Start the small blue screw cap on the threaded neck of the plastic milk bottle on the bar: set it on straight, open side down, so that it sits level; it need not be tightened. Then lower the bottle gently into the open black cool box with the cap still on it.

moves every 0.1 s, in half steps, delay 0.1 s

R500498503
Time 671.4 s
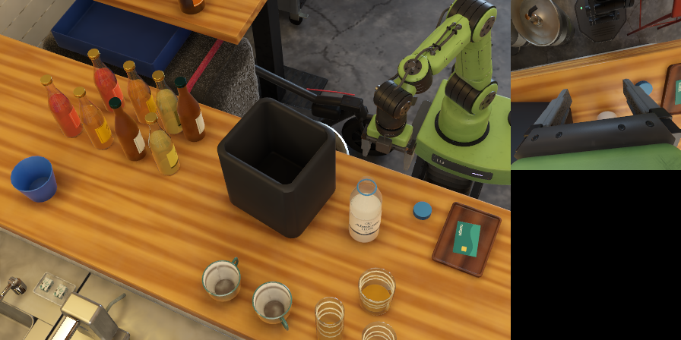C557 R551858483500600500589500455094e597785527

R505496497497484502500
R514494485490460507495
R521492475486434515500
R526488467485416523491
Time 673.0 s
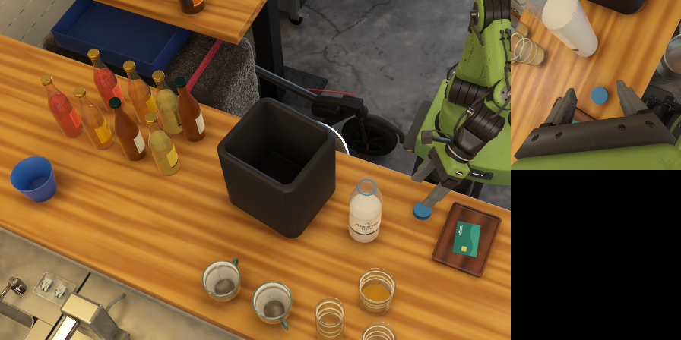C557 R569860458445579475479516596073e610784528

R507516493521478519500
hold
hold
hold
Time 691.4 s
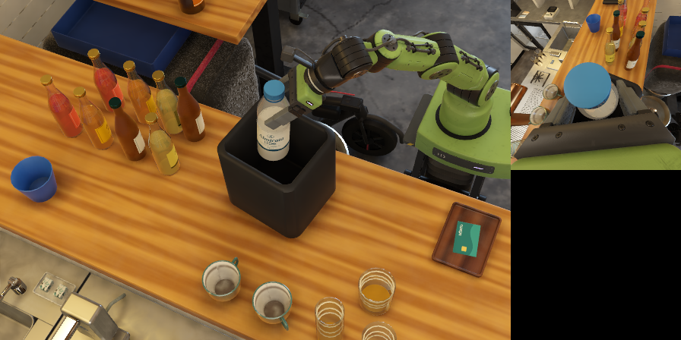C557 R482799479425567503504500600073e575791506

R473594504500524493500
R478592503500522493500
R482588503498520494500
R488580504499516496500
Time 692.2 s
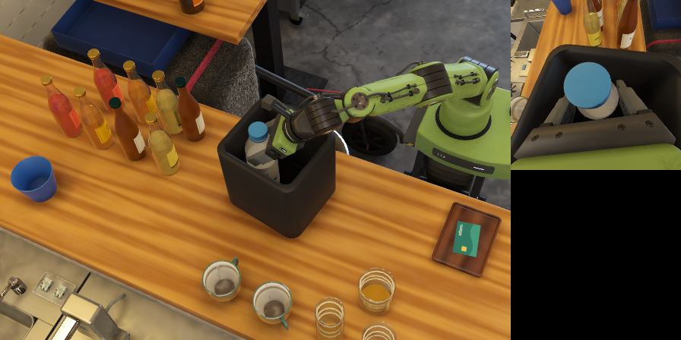C557 R473833480432571519528500596073e572801495

R504516502
R504510502
R504504502
hold
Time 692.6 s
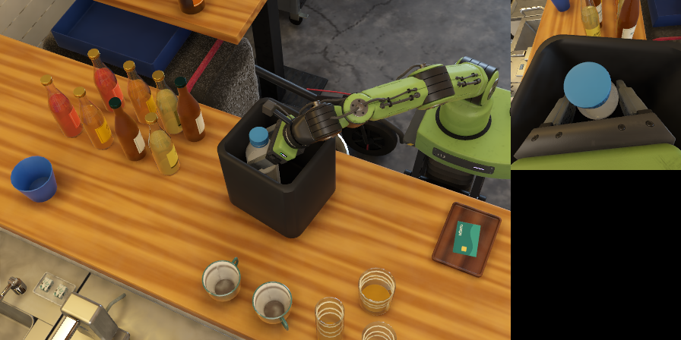C557 R473837480433571520528500596073e572802493

hold
R502500503500500497500
hold
hold
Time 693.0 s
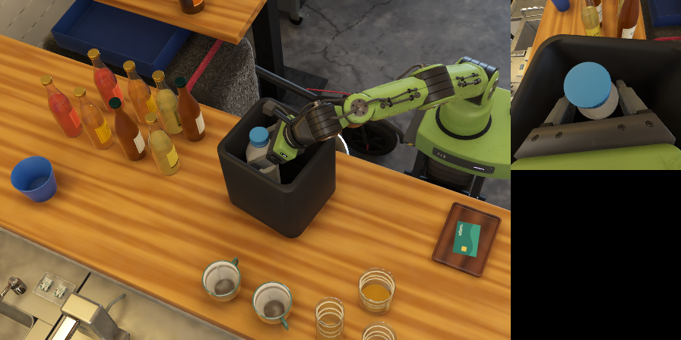C557 R473837480433571520528500596073e572802493

R502502503500500500514
R502502503500500500512
hold
R501502502
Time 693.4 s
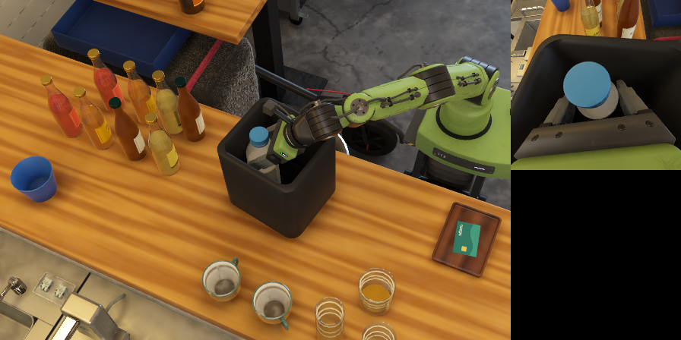C557 R473837480433571520528500596081e572802493

R503494500
R513480498
R524462495
R537446493
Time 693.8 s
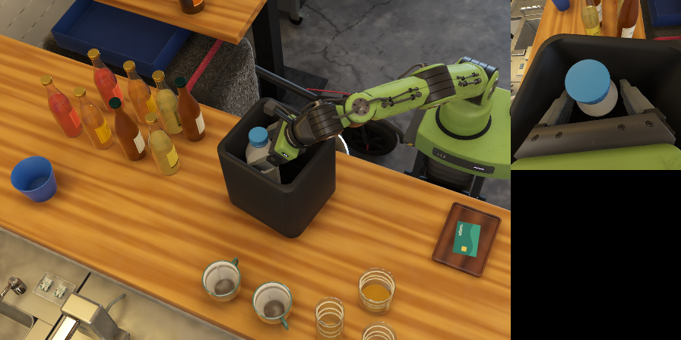C557 R474835479433572520528500596085e573801493

R543436492
R546434489
R546434489
R551432486
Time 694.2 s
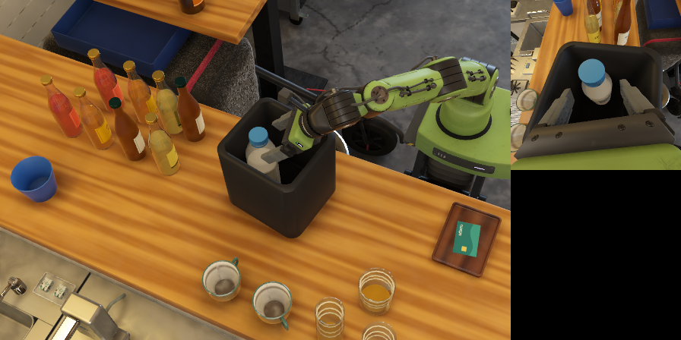C557 R483823477433571520528500596085e578797494

R557430484
R566434483
R569436483
R557450487
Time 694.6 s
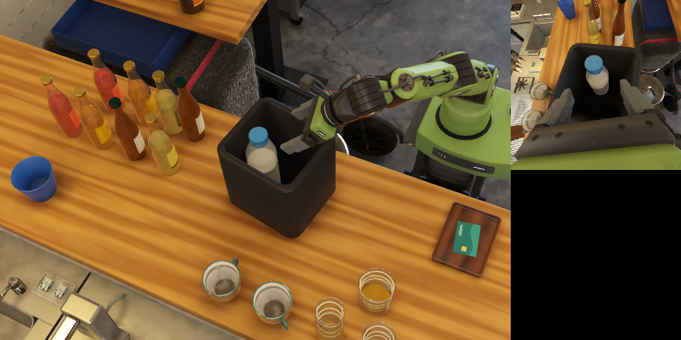C557 R496808473433571519528500596085e583794495

R540466491
R520482498
hold
hold
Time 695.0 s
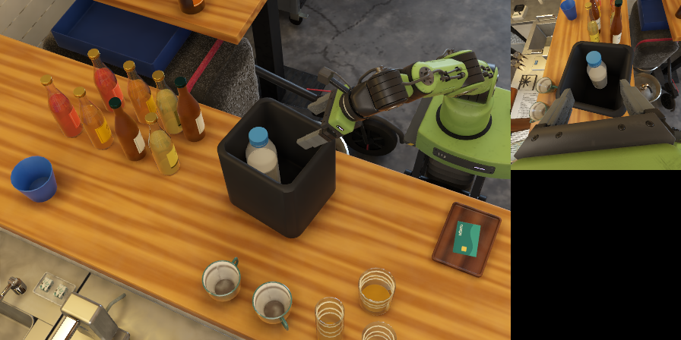C557 R503802471433571520528500596085e586793494

hold
hold
hold
hold
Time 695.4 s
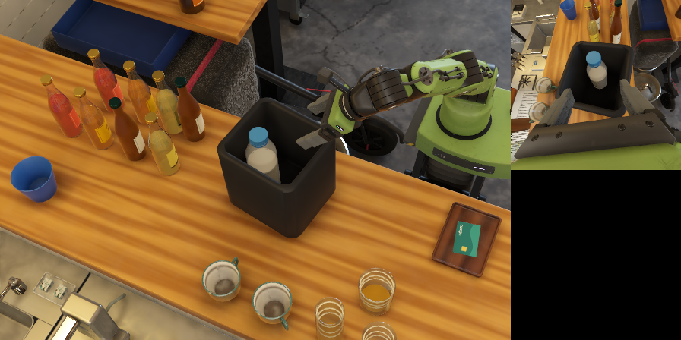C557 R503802471433571520528500596085e586793494

hold
hold
hold
hold
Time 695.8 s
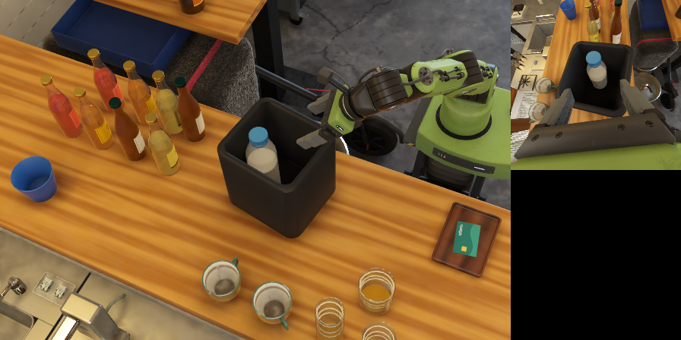C557 R503802471433571520528500596085e586793494

done
